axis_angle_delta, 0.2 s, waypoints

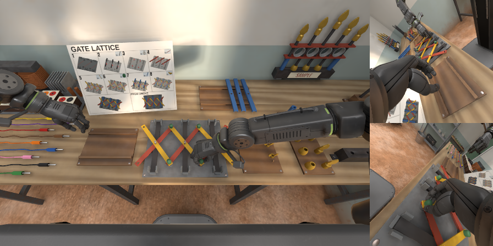R 344 -61 40, 0 0 -100, 1 100 0, 11, tips 12 27 104, 20 50 106, 5 51 105, -8 36 47, -18 35 43. L 413 362 150, 0 0 -100, 0 100 0, 20, tips 13 -23 104, 20 -56 105, 6 -56 105, -8 -34 56, -18 -33 50. Base. Head 0 55. Camera 125 1 598, 57 0 -82, 0 -100 0

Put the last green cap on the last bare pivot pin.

right position: 0.0 0.0 0.2; rotation: 0.69 0.33 -0.64 0.4; gripper: 1.3; thumb: 0.0 0.0 0.0; index: 0.0 0.1 0.0; middle: 0.0 0.3 0.0; ring: 0.0 0.0 0.0; little: 0.1 -0.1 0.1
left position: 0.0 0.0 0.0; rotation: 0.22 0.31 0.93 0.6; index: 0.0 0.1 0.0; middle: 0.0 0.0 0.0; ring: 0.0 0.0 -0.1; little: 0.0 0.0 0.0
base: 0.0 0.0 0.0
head: 0.6 -0.4
